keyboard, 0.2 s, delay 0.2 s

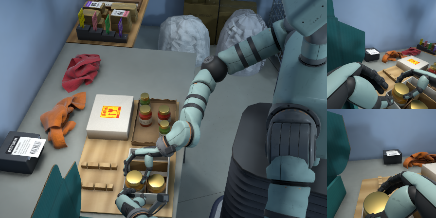R -94 935 626, -37 66 -66, -87 1 50, 43, tips 12 10 104, 17 66 105, 3 67 105. L -76 858 518, 27 64 72, 94 -1 -35, 14, tips 13 -26 105, 18 -53 105, 4 -53 106. Base. Camera 1037, 0 72 70, 100 1 0

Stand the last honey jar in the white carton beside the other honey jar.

R> f1 z2 thumb 0 -6 0 index 0 4 0 middle 0 3 0
